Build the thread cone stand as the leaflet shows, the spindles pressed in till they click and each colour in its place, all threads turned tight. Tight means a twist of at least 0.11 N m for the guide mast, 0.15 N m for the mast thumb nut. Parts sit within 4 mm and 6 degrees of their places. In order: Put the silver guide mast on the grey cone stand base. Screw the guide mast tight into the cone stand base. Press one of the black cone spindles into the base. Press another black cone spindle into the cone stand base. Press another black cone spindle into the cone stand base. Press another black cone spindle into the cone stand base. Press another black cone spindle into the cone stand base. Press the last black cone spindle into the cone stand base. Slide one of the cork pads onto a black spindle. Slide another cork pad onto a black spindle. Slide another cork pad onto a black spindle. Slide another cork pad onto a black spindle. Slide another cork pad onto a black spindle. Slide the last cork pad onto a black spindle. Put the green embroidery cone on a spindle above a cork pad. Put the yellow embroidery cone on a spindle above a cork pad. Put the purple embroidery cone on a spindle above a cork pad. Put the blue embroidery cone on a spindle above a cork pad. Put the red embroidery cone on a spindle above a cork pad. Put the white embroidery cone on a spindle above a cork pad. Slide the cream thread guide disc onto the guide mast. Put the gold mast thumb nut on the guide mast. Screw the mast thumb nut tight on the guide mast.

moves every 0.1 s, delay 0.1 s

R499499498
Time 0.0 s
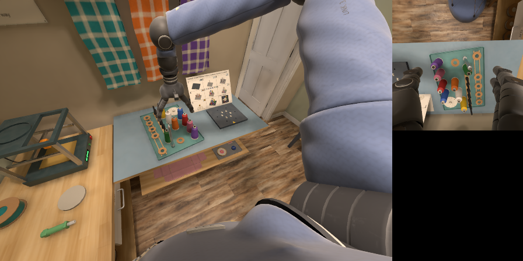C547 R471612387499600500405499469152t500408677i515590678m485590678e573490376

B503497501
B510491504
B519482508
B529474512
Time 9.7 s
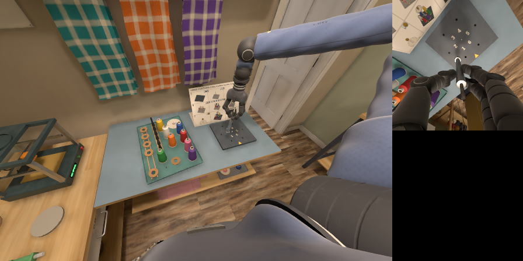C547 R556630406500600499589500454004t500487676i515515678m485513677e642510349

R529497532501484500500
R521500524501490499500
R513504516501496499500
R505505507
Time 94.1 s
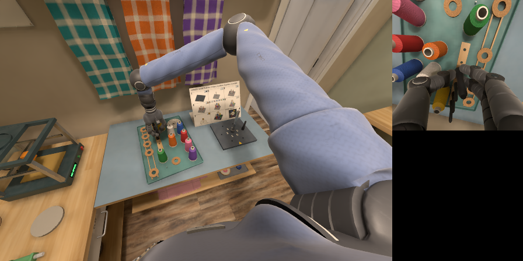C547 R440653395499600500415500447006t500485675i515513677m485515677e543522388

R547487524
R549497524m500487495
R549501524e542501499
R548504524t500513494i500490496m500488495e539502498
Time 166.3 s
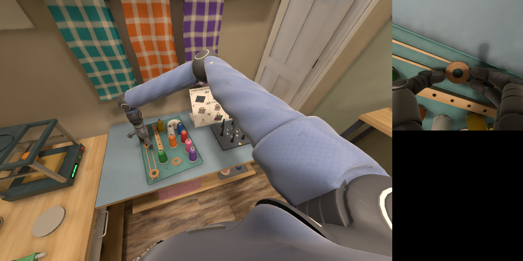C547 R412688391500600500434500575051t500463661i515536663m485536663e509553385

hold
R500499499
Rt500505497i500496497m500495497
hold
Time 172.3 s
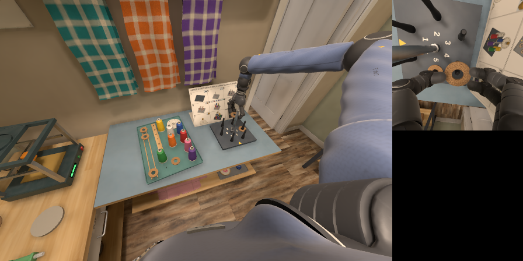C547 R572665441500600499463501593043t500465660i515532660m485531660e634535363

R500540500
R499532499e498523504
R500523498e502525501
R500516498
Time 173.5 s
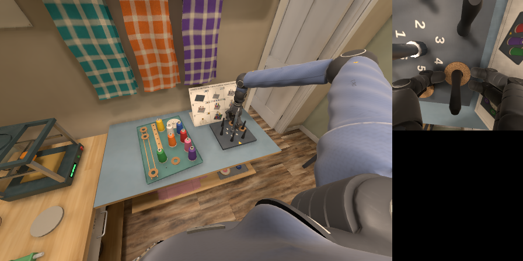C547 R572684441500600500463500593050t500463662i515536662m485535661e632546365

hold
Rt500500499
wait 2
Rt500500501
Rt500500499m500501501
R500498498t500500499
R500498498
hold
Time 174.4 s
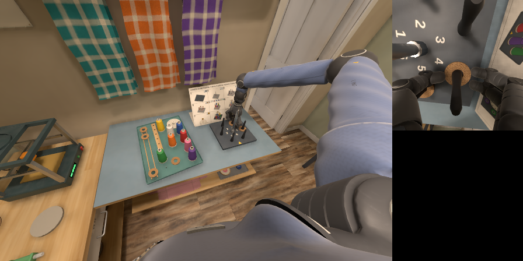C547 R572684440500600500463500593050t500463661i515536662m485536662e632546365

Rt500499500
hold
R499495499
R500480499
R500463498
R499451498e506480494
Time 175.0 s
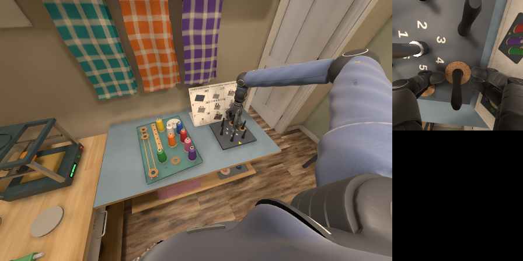C547 R573678440500600500463500593051t500463661i515536662m485536662e635543363

R498446498e504478495
R499445499e502480496
R499445499e503481495
R499445499e501481496
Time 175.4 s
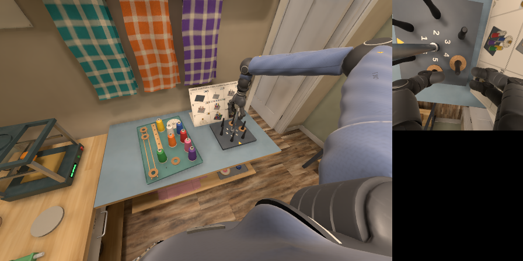C547 R572656441500600501463499593051t500462661i515536662m485536662e638534360

R498444498e499479497
R494445495e498479497
R488448491e497481498
R479458484499496499500e492472499
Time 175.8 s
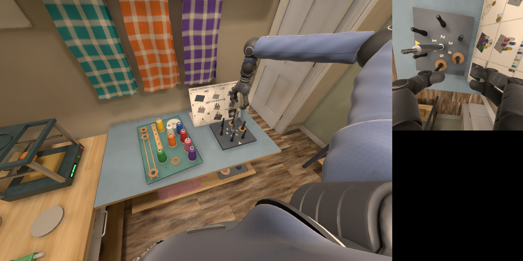C547 R571633439499600501463499593051t500462661i515536662m485536662e639524357

R470471477499492499500e487463500
R465485473500487499500e487473502
R464495471499483500500e489487504
R465504472499482500500
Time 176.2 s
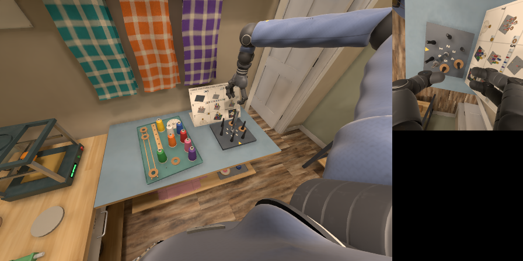C547 R558623430500600501449499586051t500462661i515536662m485536662e635513357

R465508473499481500500
R465510473499481500500
R465510472500482501500e487500509
R465510472500482501500e486498509
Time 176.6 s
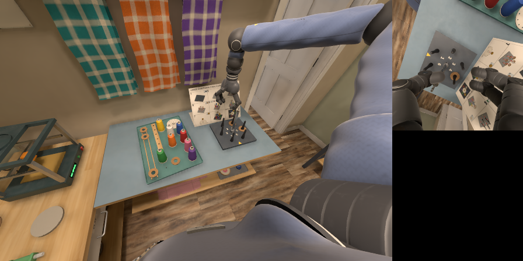C547 R543627419501600500427500569051t500462661i515536662m485536662e629512361

R465510471499481501500
R465510472499481500500
R465511473500482500500
R466511473500482501500e480501512
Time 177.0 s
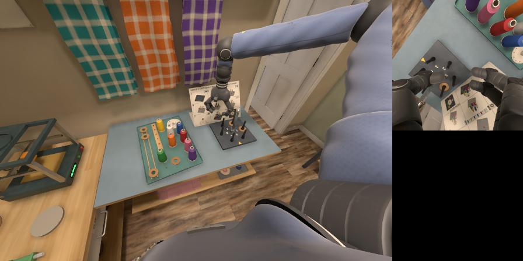C547 R528632407501600500411501545051t500462661i515536662m485536662e620511367

R466510473499482501500e478499512
R465510472500481501500e476501513
R465511472500481500500e477510515
R465510473500482500500
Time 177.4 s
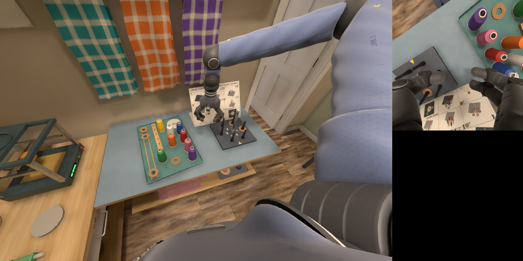C547 R513638395500600500402500519051t500462661i515536662m485536662e609512373

R466511472499482501500
R465510473499482501500
R466511472500482500500e468505514
R465510472500482500500e465503513
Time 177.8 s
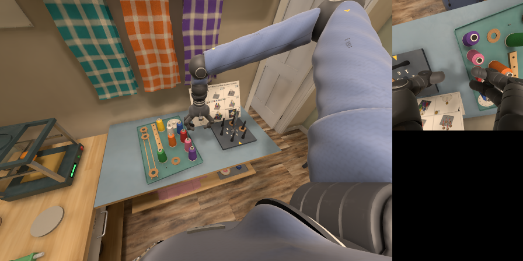C547 R499643384500600500400500491051t500462661i515536662m485536662e594513379

R465511473500482501500e465503511
R466512473500481501500
R467513473500481500500
R467516474500482500500
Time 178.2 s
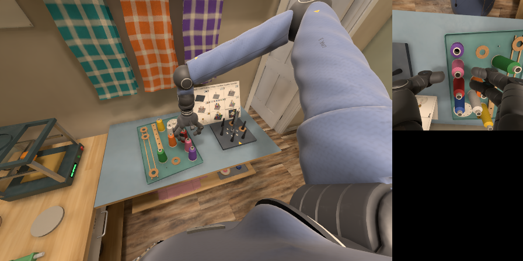C547 R484648373500600500407500463051t500462661i515536662m485536662e577515384

R468520475500483500500e460512509
R470526476500486501500e462516508
R473532478500489501500
R479539483
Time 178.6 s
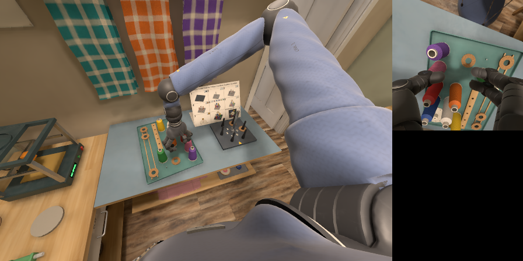C547 R471659362500600500418500443051t500462661i515536662m485536662e559522388

R486544488
R493540493500500501500e487532505
R498530497
R500516499
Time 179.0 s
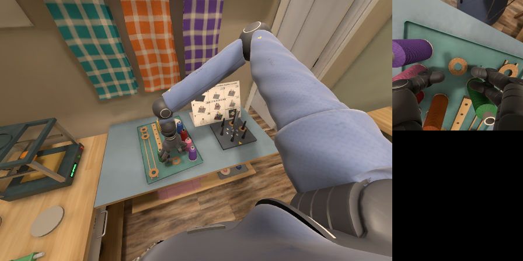C547 R466677358500600500420500440051t500462661i515536662m485536662e551534391

hold
hold
R499499499500500500500
R499501499
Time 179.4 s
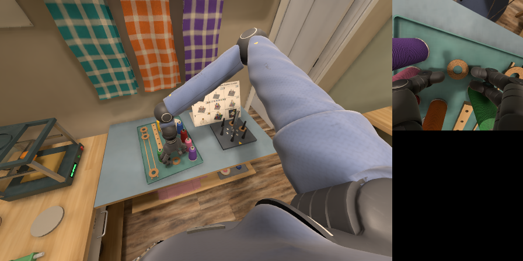C547 R466679358500600500420500440051t500462661i515536662m485536662e551536391

R500509499
R500517499
R500518499
R500514499
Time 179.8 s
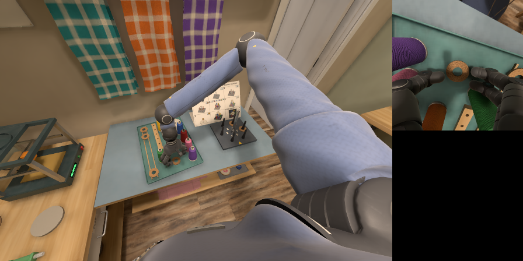C547 R466685358500600500420500440051t500462661i515536662m485536662e550541391

R500507499
hold
hold
Rt500505498i500496498m500495498
Ri500495498
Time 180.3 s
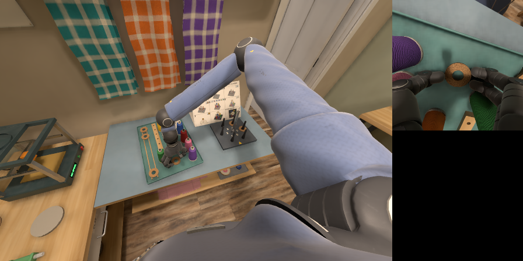C547 R466688358500600500420500440051t500463661i515536662m485536662e550543391

Rm500495498
Rt500498500i500499499m500499499
Rt500504499i500494498m500494498
Rt500511496i500490496m500490496
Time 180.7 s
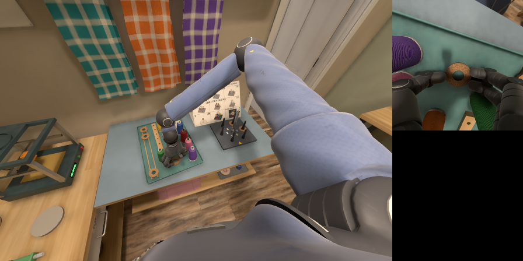C547 R466688358500600500420500440045t500465659i515533660m485532660e550543391

R499496498t500518493i500486495m500486495e501497500
R499481498e503486499
R499464499t500518492e508474498
R501453500e511467496
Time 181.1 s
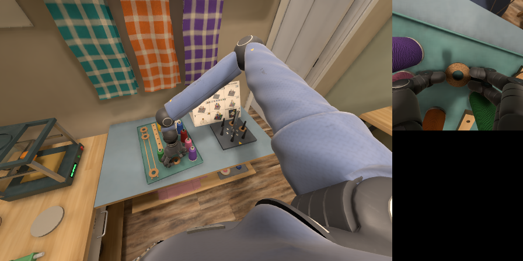C547 R466682358500600500420500440044t500465660i515532660m485532660e551536391

R504448500e514464494
R512449503e525465493
R522455507e535469492
R533465512499499499500e545475491
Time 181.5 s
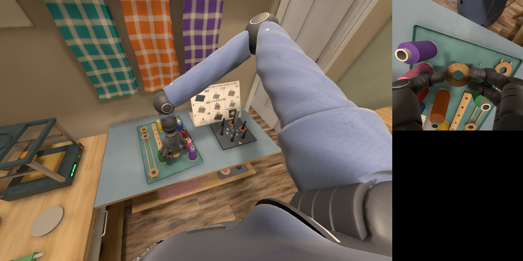C547 R470661360499600500420500440044t500465660i515532660m485532660e562520388

R541475516499498499500e552484490
R546485517500497499500e557493490
R548492517500496500500e555497487
R549497517500496499500e556500486
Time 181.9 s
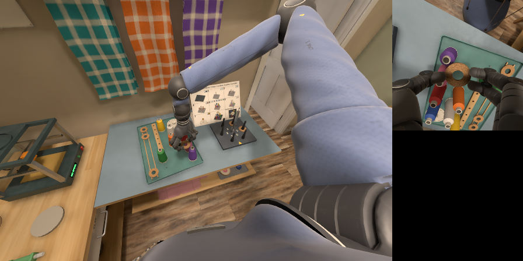C547 R488652367499600500422500437044t500465660i515532660m485532660e585516383

R549499518500497499500e554503484
R548500518500497499500e553506483
R548500518500497499500e552507481
R549500517500497499500e551505478
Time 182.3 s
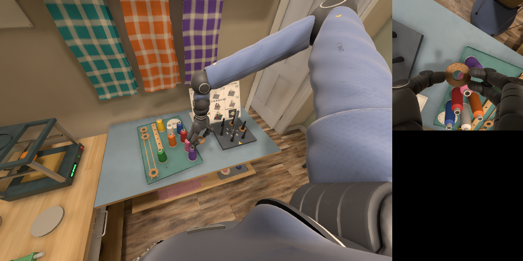C547 R509652375499600500426499433044t500465660i515532660m485532660e608517375

R549500517500497500500e548507476
R548500518501497500500e550518475
R549500518501497499500e551525474
R549501517500497499500e546521473
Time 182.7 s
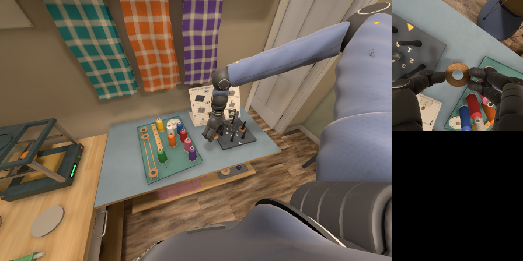C547 R531653383499600500429499429044t500465660i515532660m485532660e631523363

R549500518500496499500e541512472
R548500517501496499500e534509473
R548500517501497499500
R548500517500497499500
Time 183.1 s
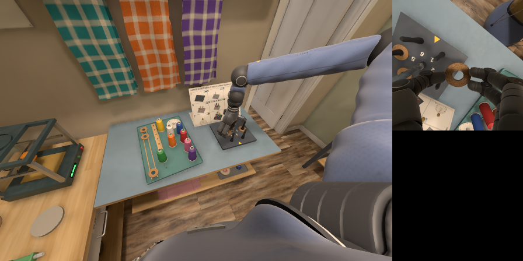C547 R552654391499600500434499425044t500465660i515532660m485532660e647528351

R549500518500497499500
R548501518501497499500e524510476
R546502517501497499500e521508478
R536506513t500518490e514508485
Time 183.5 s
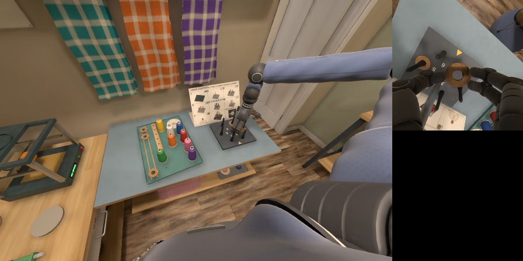C547 R574655400499600499437499422044t500465660i515532660m485532660e658533340

R525511508500499499500
R512507504
hold
hold
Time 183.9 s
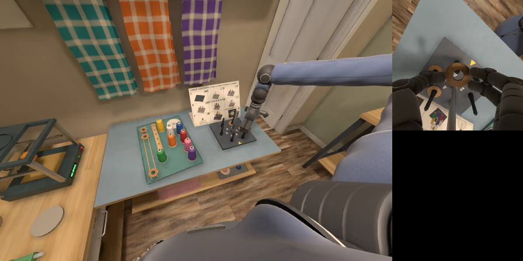C547 R583658403500600499438499421044t500465660i515533660m485532660e660535337

hold
R498515499501500500500
R498531500
R499540500e491510512
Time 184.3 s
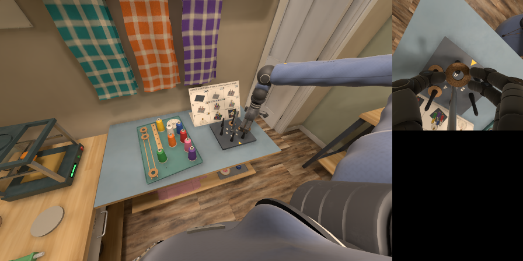C547 R583665404500600500438500421044t500465660i515533660m485532660e658537340

R499539500e492511511
R499532499e497516506
R499523498e500521502
R500517498e501520500
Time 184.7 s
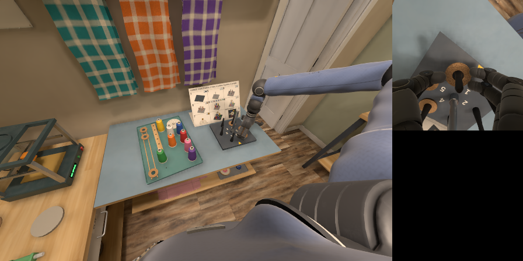C547 R583679404500600499438500421044t500465660i515533660m485532660e656542343

R500513498t500514494i500489497m500489497e502517499
R499506499t500505498i500496499m500496499e503512498
Rt500499501i500501500m500501500
Rt500498504i500502500m500502500
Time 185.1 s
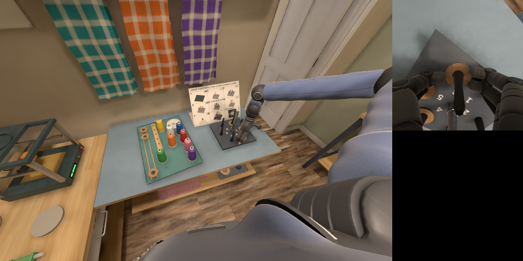C547 R583684404500600500438500421045t500465660i515533661m485532661e657547343

hold
R499499499t500499500i500503502m500503502
Rt500500498
hold
